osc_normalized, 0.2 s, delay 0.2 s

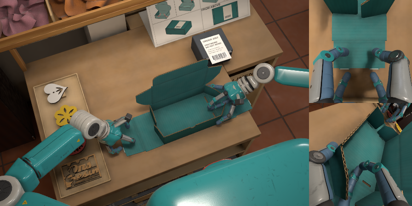R 412 -119 30, -4 85 -52, 100 4 -1, 126, tips 0 -62 122, 6 0 122, 0 84 117, -3 0 122. L 405 206 38, 2 -44 -90, -68 -67 31, 63, tips 0 38 123, 38 0 123, 0 -38 123, -38 0 123. Base. Camera -56 225 1168, 43 -13 -89, -33 -94 -2

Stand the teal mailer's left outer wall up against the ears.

[0.000, 0.000, 0.000, 0.000, 0.000, 0.000, -0.85, 0.000, 0.000, 0.000, 0.000, 0.000, 0.000, 0.000, 0.000, 0.000, 0.000, 0.000, 0.000, 0.005, -0.001, -0.039, -0.021, 0.001, 0.001, -0.01, 0.000, 0.000, 0.000, 0.000, 0.000, 0.000, 0.000, 0.000, 0.000, 0.000, 0.000, 0.000, 0.000, 0.000, 0.000]
